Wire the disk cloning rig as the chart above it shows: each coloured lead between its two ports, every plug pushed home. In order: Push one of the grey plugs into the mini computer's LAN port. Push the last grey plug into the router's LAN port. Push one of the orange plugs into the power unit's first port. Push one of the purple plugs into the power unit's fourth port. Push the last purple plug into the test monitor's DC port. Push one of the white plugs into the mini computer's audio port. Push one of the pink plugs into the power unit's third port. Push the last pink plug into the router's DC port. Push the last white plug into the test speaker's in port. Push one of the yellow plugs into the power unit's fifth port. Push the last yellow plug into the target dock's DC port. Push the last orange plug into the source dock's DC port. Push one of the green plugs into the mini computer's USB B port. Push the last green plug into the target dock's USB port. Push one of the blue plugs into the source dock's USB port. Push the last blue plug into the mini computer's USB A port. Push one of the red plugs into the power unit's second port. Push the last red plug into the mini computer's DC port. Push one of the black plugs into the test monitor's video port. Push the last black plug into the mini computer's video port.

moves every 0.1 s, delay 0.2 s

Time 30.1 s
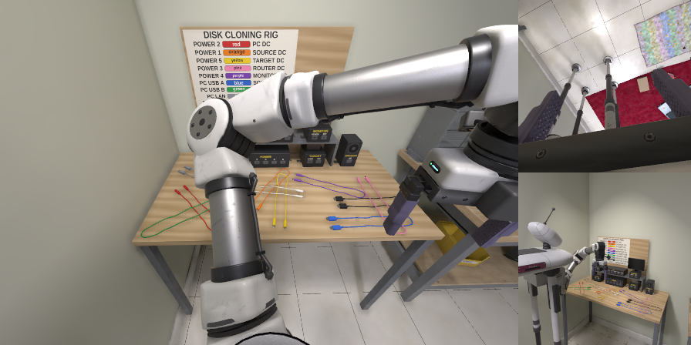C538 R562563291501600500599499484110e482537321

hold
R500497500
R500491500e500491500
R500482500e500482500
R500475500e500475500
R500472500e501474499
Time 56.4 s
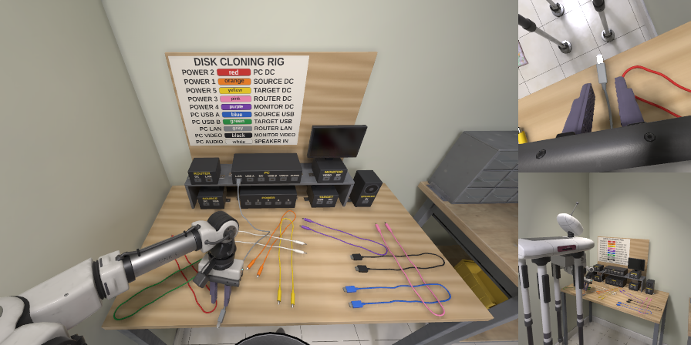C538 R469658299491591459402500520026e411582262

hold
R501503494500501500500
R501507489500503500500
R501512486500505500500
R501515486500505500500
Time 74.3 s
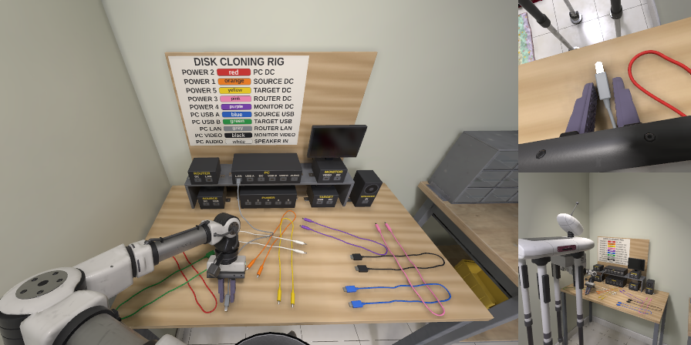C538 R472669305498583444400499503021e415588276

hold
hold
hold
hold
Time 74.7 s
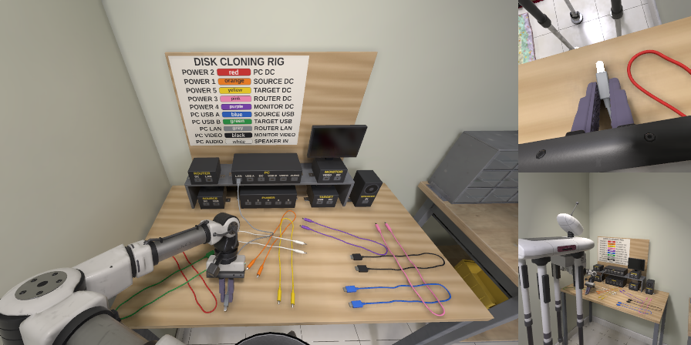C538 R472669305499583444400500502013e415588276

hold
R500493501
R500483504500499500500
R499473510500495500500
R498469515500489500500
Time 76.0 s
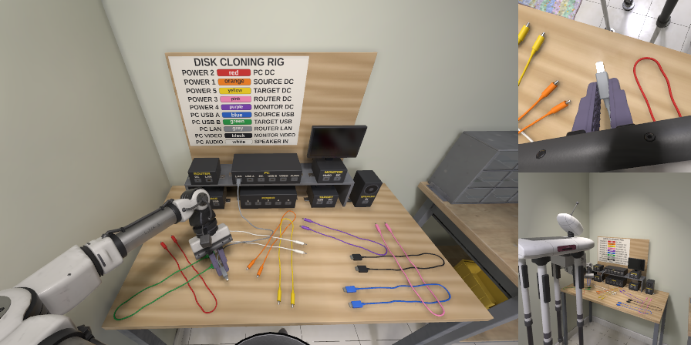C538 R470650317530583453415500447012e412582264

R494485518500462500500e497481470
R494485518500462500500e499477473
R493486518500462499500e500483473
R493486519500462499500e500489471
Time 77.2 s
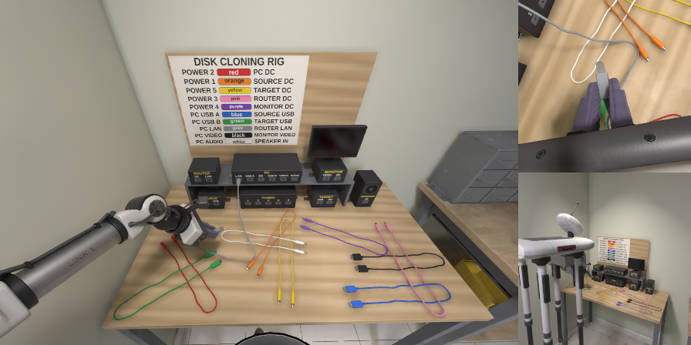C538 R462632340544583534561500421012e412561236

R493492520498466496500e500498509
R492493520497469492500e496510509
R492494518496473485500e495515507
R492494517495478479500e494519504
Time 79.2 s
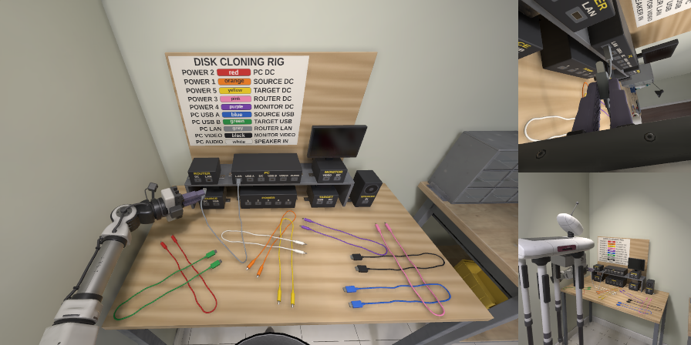C538 R448624374580514558518402500012e418620251

R496506524
R498507522500499498500
R499504515
hold
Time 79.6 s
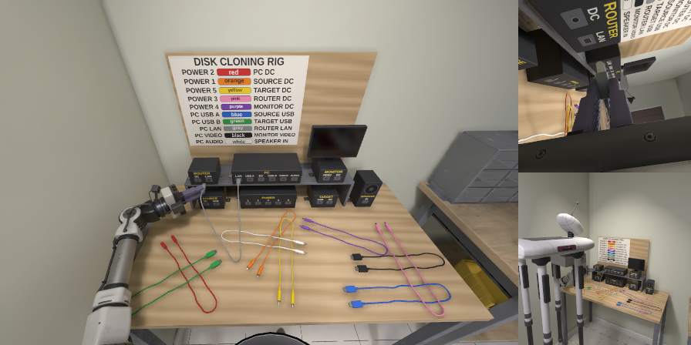C538 R447626383582500557500400500012e425630262

hold
hold
hold
R503503501491511501500e496482523
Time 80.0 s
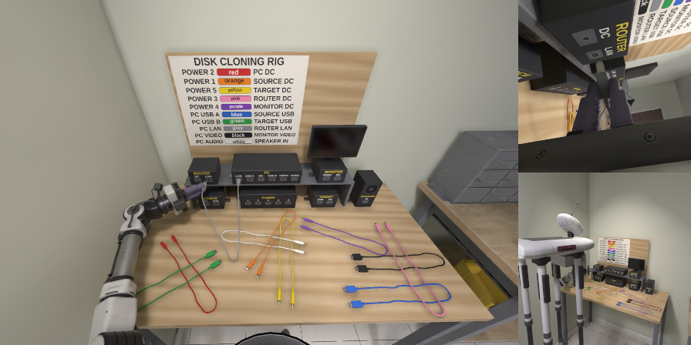C538 R446627387581500558500400500012e426629266

R506505503482521502500e498468545
R507503506485519502500
R507504506493509501500
hold
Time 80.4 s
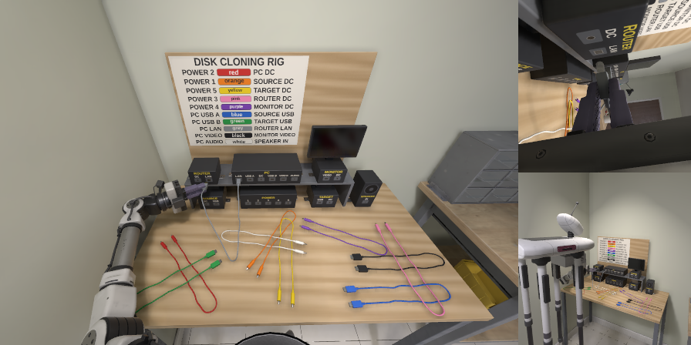C538 R447628387588506547501401511012e425624274

hold
R499500501500500500500
hold
hold
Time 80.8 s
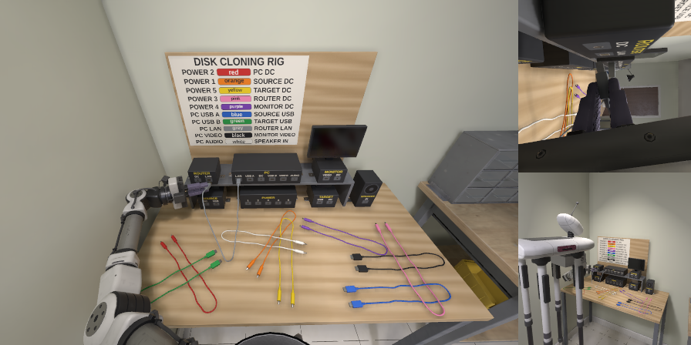C538 R449629388592510539503402517012e426620280

hold
R500500499502498500500
R500500497504495500500
R500500496507492500500
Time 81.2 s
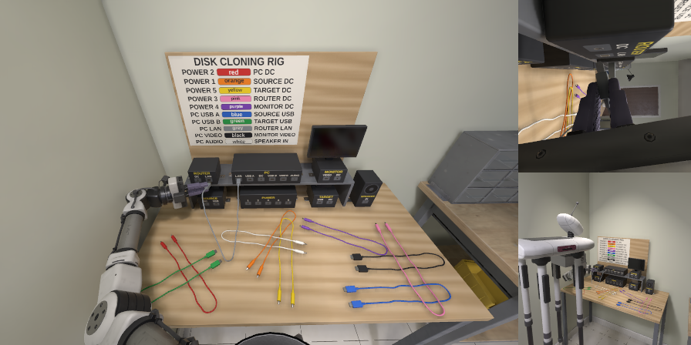C538 R449629388592510539504402517012e426620281

R499499497508491500500
R499499498508491500500
R499499498507491499500
R500499500505493499500
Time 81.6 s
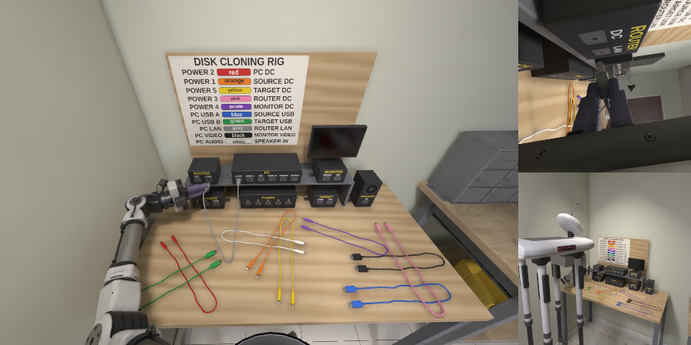C538 R449629387587506549502400508012e426626274

R500498502504496500500
hold
hold
hold
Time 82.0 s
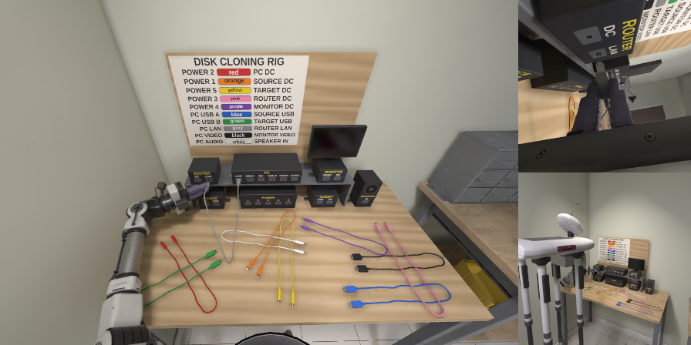C538 R449628388583502556502400501012e428631268

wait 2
R500501504500500499500
R500501508
R501500510
R500500509
R500500508
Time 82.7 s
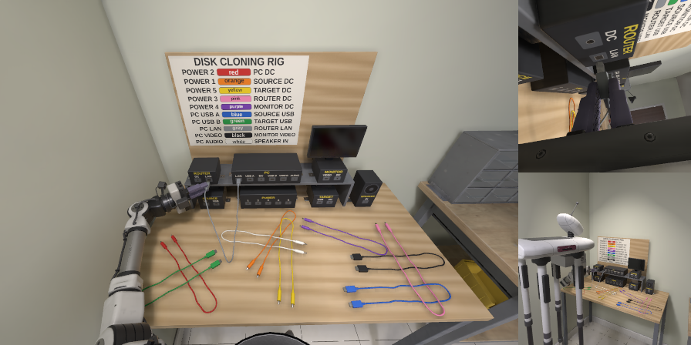C538 R449628389583501556501400501012e429631270

R500501509499499500500
R500501510e499494507
R500501510e499494508
R500501512e501495509
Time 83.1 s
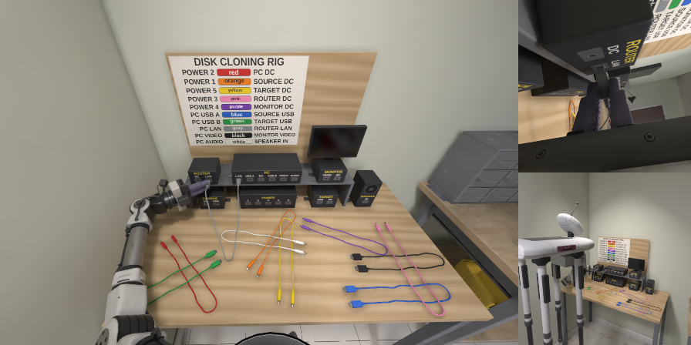C538 R449628392583501556501400501012e429630274

R500501513e502497509
Re501497507
hold
hold
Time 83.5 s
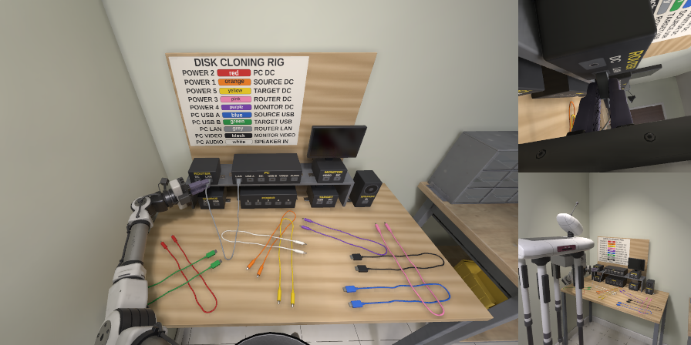C538 R449628394584501555501400501012e429628277

hold
R500501505
R500500500500497500514
R500500499
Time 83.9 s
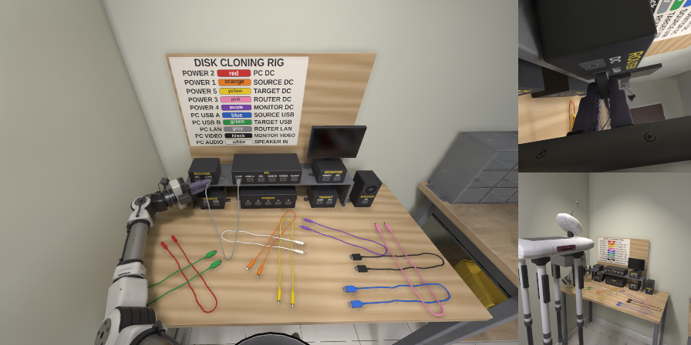C538 R448628394584502554501400501012e429628277

hold
hold
hold
hold
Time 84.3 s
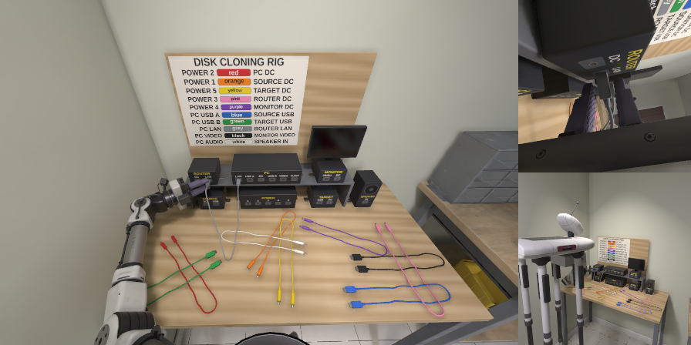C538 R449628393583501556501400501026e429629274

R499500499
R494500491501500499500
R489500482
R489498475501500502500
R495495474500500506497e491500473
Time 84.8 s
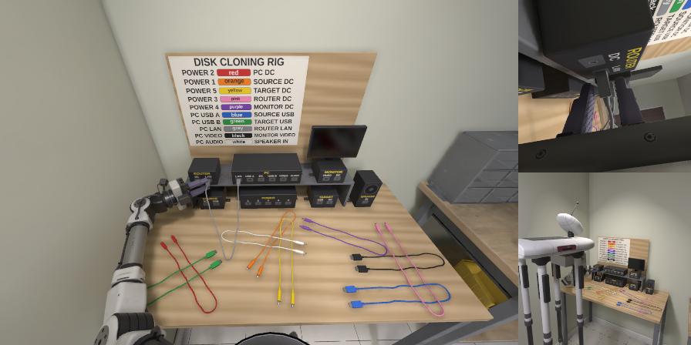C538 R448628393583501556501400501026e429629273

R500494475500500513500e486492472
R502494477499500519500
R503495479499500524500
R504496481499500526500
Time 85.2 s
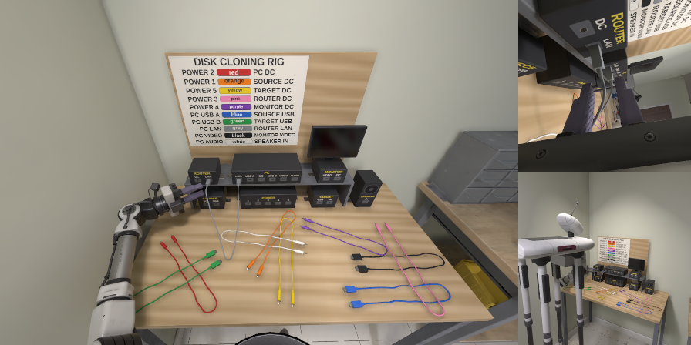C538 R445627382582507557508400500026e425630263

R505496482499501527500e482471478
R506496482499501528500e482466479
R506496482499500528500
R507497483499500527500
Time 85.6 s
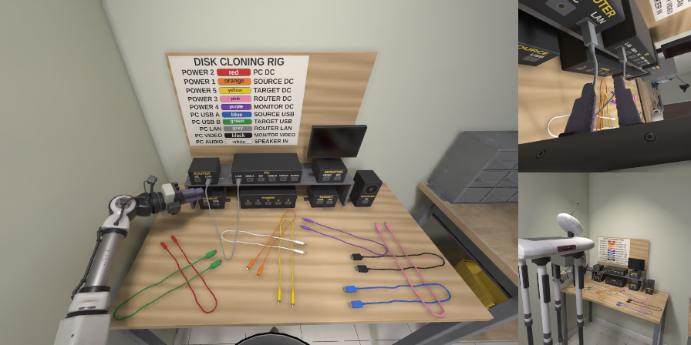C538 R446625375576531557537407501023e419621253

R507498483499500527500
R508498483499500527500e489460486
R509498483499500528500
R510498483498500528500
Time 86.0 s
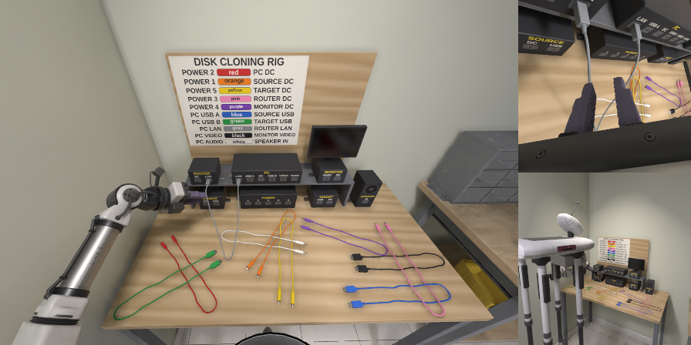C538 R448624368556561556573431502023e413608246

R510499483498500527500
R510500484498500527500
R511500483496501525500e498456505
R513500483494503523500e500456512
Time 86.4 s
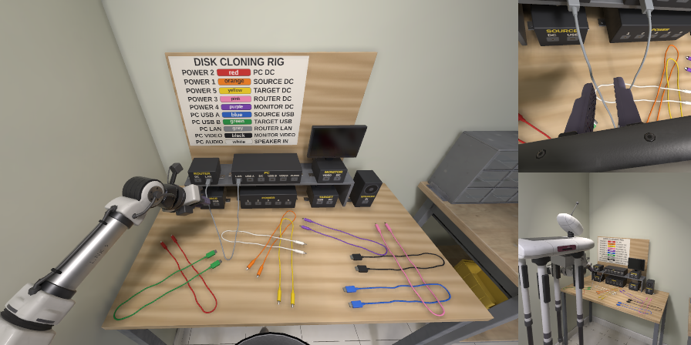C538 R451623362532577555592460503023e410591242

R514501482492508518500e501466512
R515502483492515512500e502479510
R515502484491524507500e501490506
R515502484491531504500e500499504
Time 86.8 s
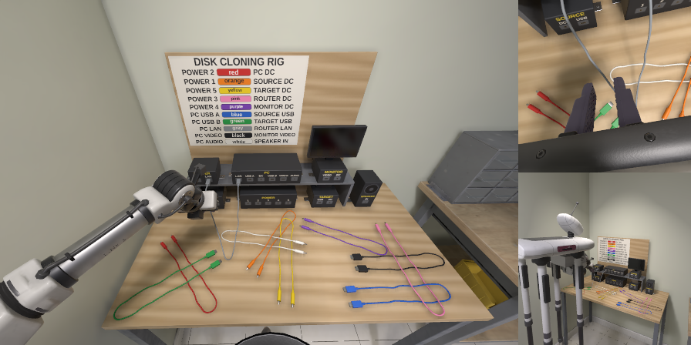C538 R456622354504587549600495499023e410574245

R515503486491535503500e500502508
R514505488492537503500e500506512
R514505490494538504500e500505514
R513505490495539504500e501506517
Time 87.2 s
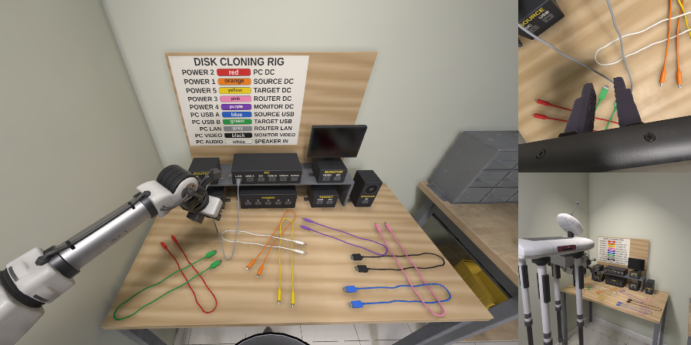C538 R461623348512592537594501467023e410572248

R513505490497539504500e501506516
R513506491498540503500e501510517
R513507492499540502500e501510516
R514508492500540501500e502512518
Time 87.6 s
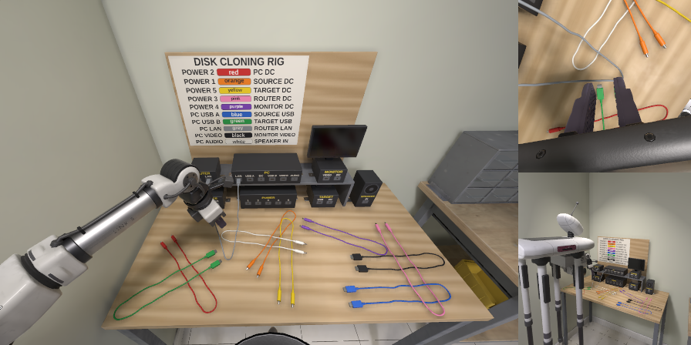C538 R468625343523596517559500420023e410575254

R513509493500540501500e503512520
R513508494501540501500e504508521
R513510494500540501500e504509522
R513510494500540500500e505508522
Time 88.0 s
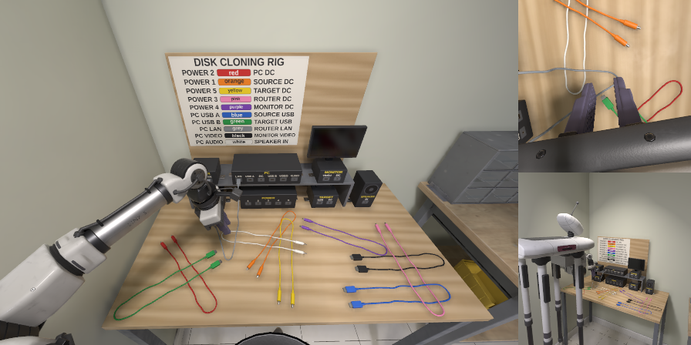C538 R472628340527596504515500401023e411580261

R513510495500540500500e507506525
R513512495500540499500e508508525
R513512496499539498500e509507526
R512513497497539497500e511509528
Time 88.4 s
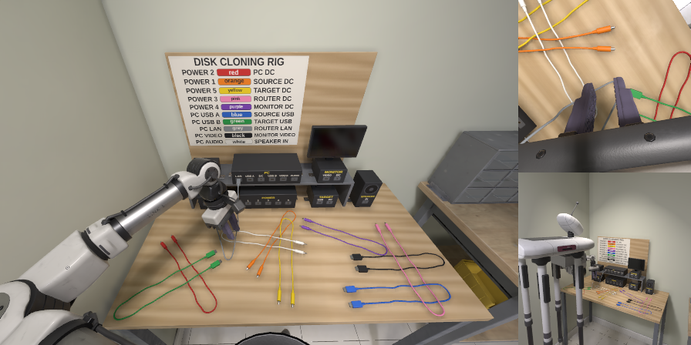C538 R478632338524596487454500411023e413582270

R511513497496539497500e513509530
R510513498495539497500e514504530
R510514498495539498500
R510513499495539498500
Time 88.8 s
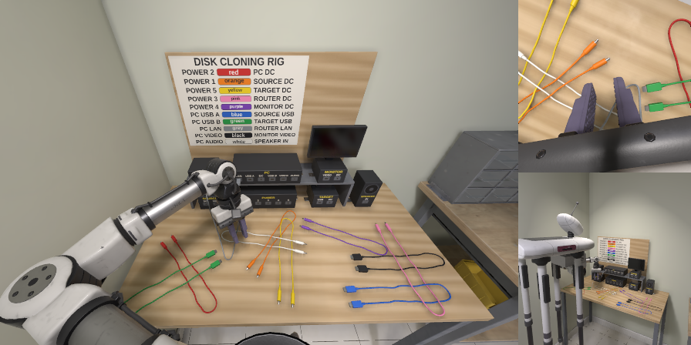C538 R482636336517595474418499443023e417586281

R510515498494539499500
R508516499494538500500
R508518499493538502500e525450535
R508519499493537503500e528448536
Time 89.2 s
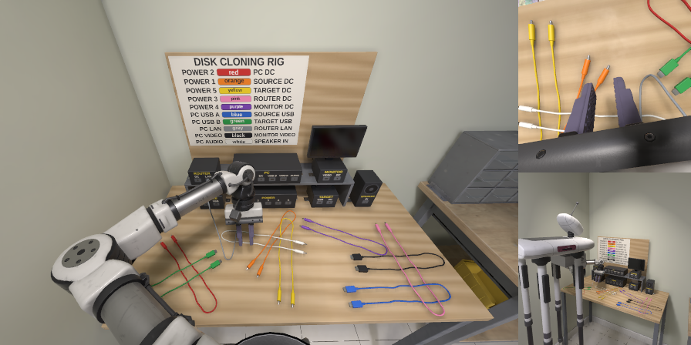C538 R487643336500592460400500500023e424589293

R506520500494532504500e529473532
R508526499494526502500e523509524
R504525501497517502500
R502521500499508501500
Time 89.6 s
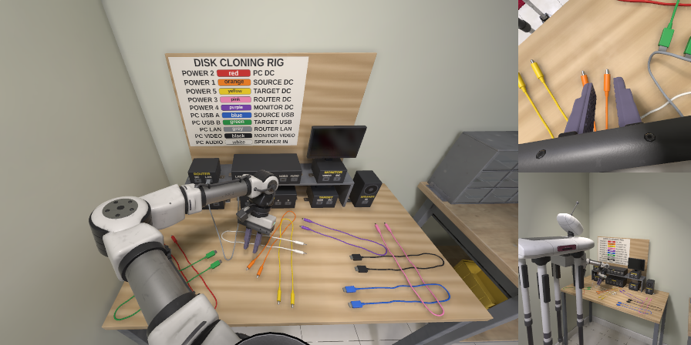C538 R489650335478587456410499544023e434577307

R501514500
R500506500500500500500
hold
hold
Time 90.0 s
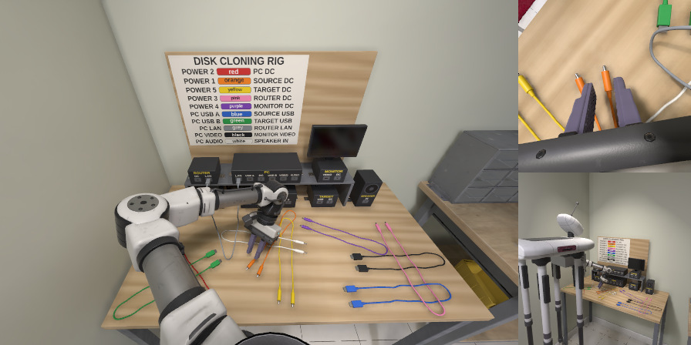C538 R491658335467585458421500562023e439580311

hold
hold
R497508496
R494516493500501500500
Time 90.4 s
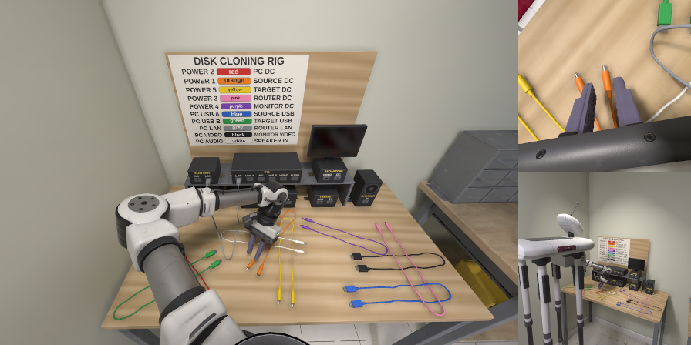C538 R491658335467585458421500561023e439580311

R495522493
R497522497
R499519499
R500514500e501504501
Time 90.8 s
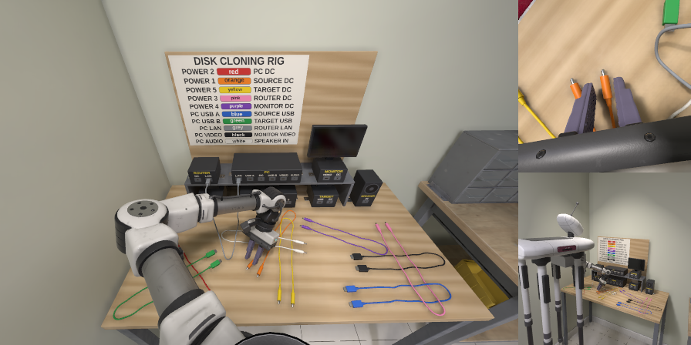C538 R489664333467585458422500562023e438583310

R500508500
hold
R500503500500501500477
hold
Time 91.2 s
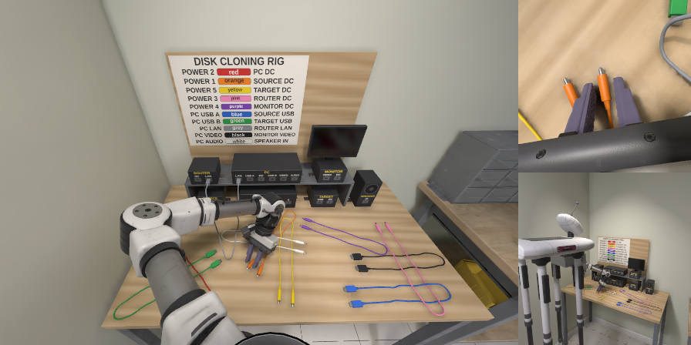C538 R489669333467585458422500562023e439586311

hold
R500503500500500499500
hold
hold
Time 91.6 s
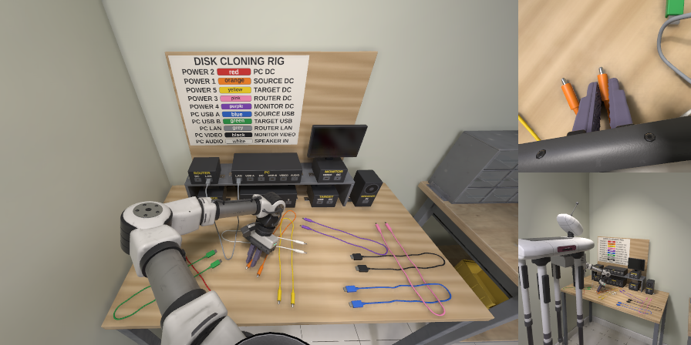C538 R489669333466584459422499563011e439586311

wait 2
R502494498
R502484499500499499500
R500476501500494500500
R499474502500487500500
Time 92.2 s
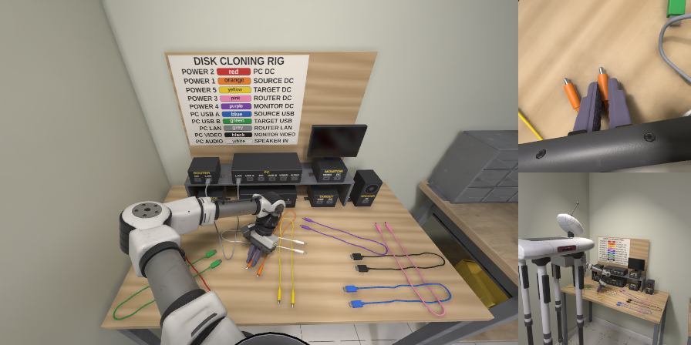C538 R489669333466585459422500563010e438585311

R499475503500477500500e490491491
R499478504499468500500e487493487
R499481505499463500500e485497485
R499484505499461499500
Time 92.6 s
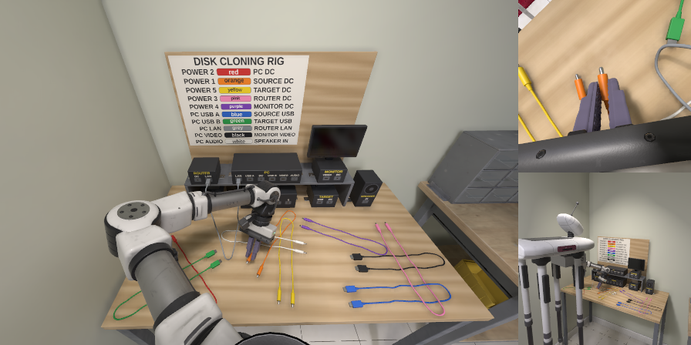C538 R489659334474585454413500549010e435582308

R499485506500460500500
R498486506500460500500
R498487507500460500500
R498488508500460499500
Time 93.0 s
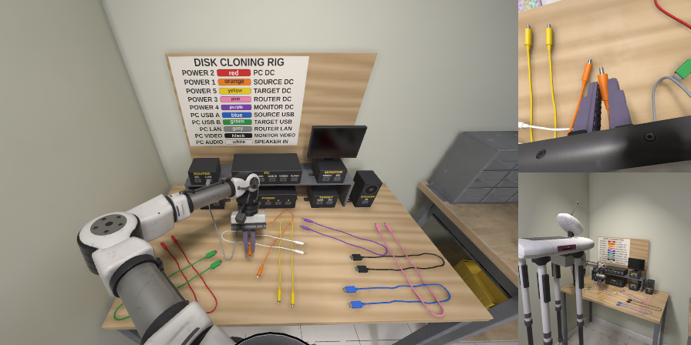C538 R489653336501585447400500497010e429582300

R499488509500460499500
R498488509500460500500
R498488510499460500500
R498490510499460500500
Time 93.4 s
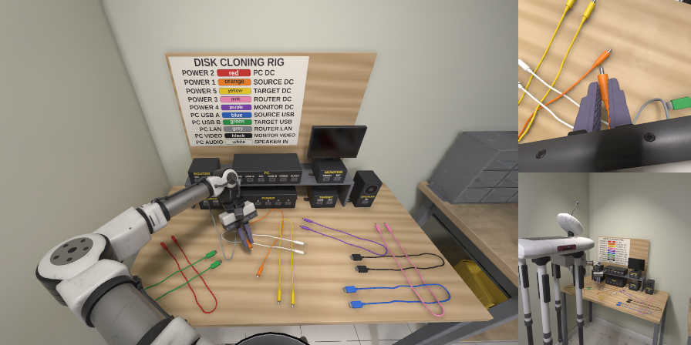C538 R488647339532585459421500439010e421584289

R498491511500460500500e488471470
R498492512500460500500e490467472
R497492512500460500500e492472472
R498493513500460499500e493484473
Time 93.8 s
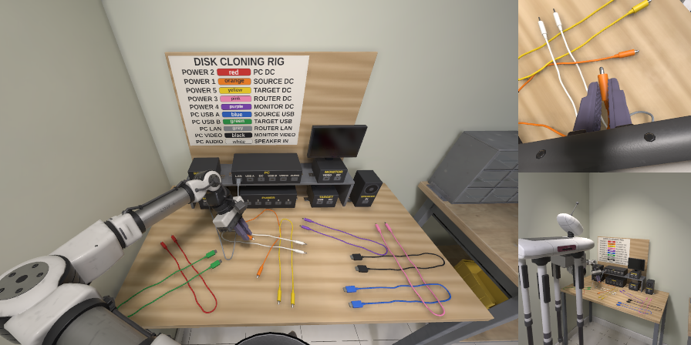C538 R488644343547585478458500409010e416581277

R497496513500460500500e496480477
R498497514499460500500e499475483
R498498514499460500500e503467489
R498499514500461500500
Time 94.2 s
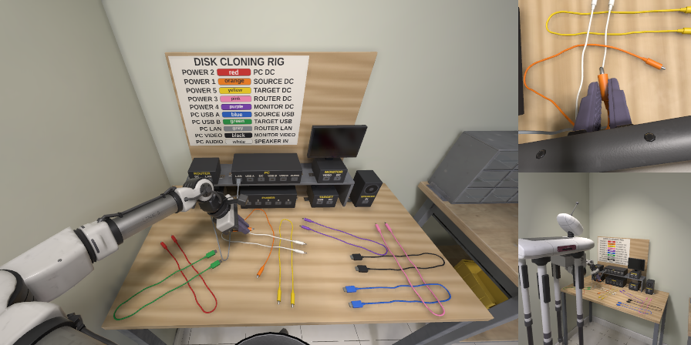C538 R487641348551586507513500401010e413571267

R498500513500462500500e509465500
R499501512499463499500e509473506
R500502512499464499500e505492509
R499504512499464500500e500511512
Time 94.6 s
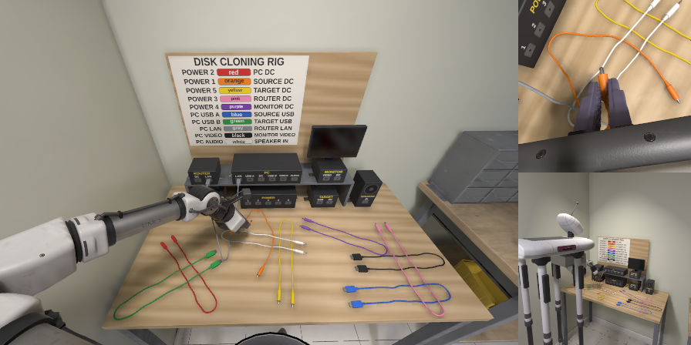C538 R486640354538586535567500426010e415557264

R499506514499464500500e499522518
R498507516500462500500e502522526
R499509518500465500500e506519532
R499512519500471500500e510518534
